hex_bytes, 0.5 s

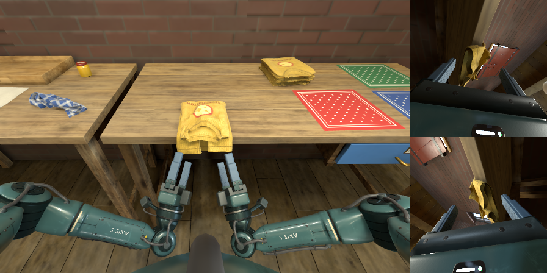R 58 417 349, -21 -46 86, -11 89 45, 100. L -64 416 351, 23 -46 86, -13 -89 -44, 100. Base. Head 0 42. Camera 1202, 0 67 74, 100 0 0

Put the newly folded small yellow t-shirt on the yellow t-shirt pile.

84A7F1908A7A80380316785180891258380D7FF164800800800800800
